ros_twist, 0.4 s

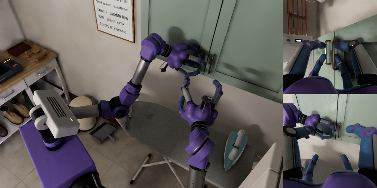R 607 -197 1510, 72 70 0, 49 -51 -71, 140, tips 0 -80 179, 80 0 179, 0 80 179, -80 0 179. L 770 -52 1486, 72 -52 -46, 15 77 -62, 44, tips 0 32 179, 32 0 179, 0 -32 179, -32 0 179. Camera 24 -580 2166, 41 56 -71, 80 -59 0

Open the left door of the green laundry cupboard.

right_twist: {linear: {x: 0.000, y: 0.000, z: 0.000}, angular: {x: 0.00, y: 0.00, z: 0.00}}
right_gripper: {position: 0.140}
right_thumb: {thumb_x: 0.000, thumb_y: 0.000, thumb_z: 0.000}
right_index: {index_x: 0.000, index_y: 0.000, index_z: 0.000}
right_middle: {middle_x: 0.000, middle_y: 0.000, middle_z: 0.000}
right_ring: {ring_x: 0.000, ring_y: 0.000, ring_z: 0.000}
left_twist: {linear: {x: -0.057, y: -0.011, z: 0.002}, angular: {x: 0.00, y: 0.00, z: -0.17}}
left_gripper: {position: 0.044}
left_thumb: {thumb_x: 0.000, thumb_y: 0.000, thumb_z: 0.000}
left_index: {index_x: 0.000, index_y: 0.000, index_z: 0.000}
left_middle: {middle_x: 0.000, middle_y: 0.000, middle_z: 0.000}
left_ring: {ring_x: 0.002, ring_y: 0.000, ring_z: 0.000}
